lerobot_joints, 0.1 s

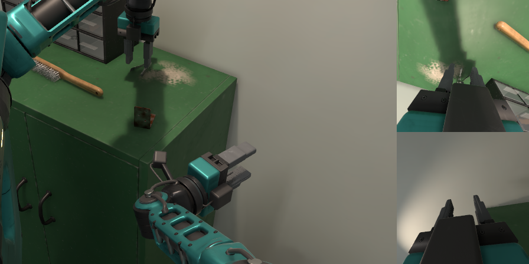R joints 88 7 -118 108 -18 -78 -153, 490 110 140, 88 47 0, 0 0 -100, 50. L joints 118 24 125 72 45 60 -15, 379 612 71, 1 1 -100, -87 50 0, 40. Torso joints 227. Camera 189 -490 723, 26 74 -62, 96 -26 9
{"right_j1.pos": 87.9, "right_j2.pos": 7.3, "right_j3.pos": -118.3, "right_j4.pos": 108.4, "right_j5.pos": -17.9, "right_j6.pos": -77.8, "right_j7.pos": -153.2, "right_grip.pos": 53, "left_j1.pos": 118.3, "left_j2.pos": 23.6, "left_j3.pos": 125.2, "left_j4.pos": 72.3, "left_j5.pos": 44.9, "left_j6.pos": 59.6, "left_j7.pos": -14.6, "left_grip.pos": 42, "t1.pos": 227.1}

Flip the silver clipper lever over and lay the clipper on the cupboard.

{"right_j1.pos": 88.0, "right_j2.pos": 7.3, "right_j3.pos": -118.3, "right_j4.pos": 108.4, "right_j5.pos": -17.8, "right_j6.pos": -77.7, "right_j7.pos": -153.2, "right_grip.pos": 53, "left_j1.pos": 122.3, "left_j2.pos": 21.0, "left_j3.pos": 122.3, "left_j4.pos": 74.7, "left_j5.pos": 43.6, "left_j6.pos": 62.4, "left_j7.pos": -14.5, "left_grip.pos": 42, "t1.pos": 227.3}
